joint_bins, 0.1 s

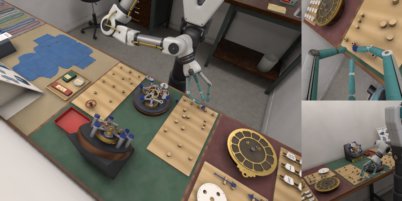R joints 31 29 -83 128 -163 58 11, 230 194 910, 24 68 -70, -4 -71 -70, 32, tips 0 -22 200, 20 11 200, -19 11 200. Torso joints 505. Camera 827 175 1547, -56 -25 -79, -50 86 8

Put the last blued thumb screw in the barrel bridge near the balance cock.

113 131 140 127 128 119 112 46 128 128 128 128 128 128 128 128 128 128
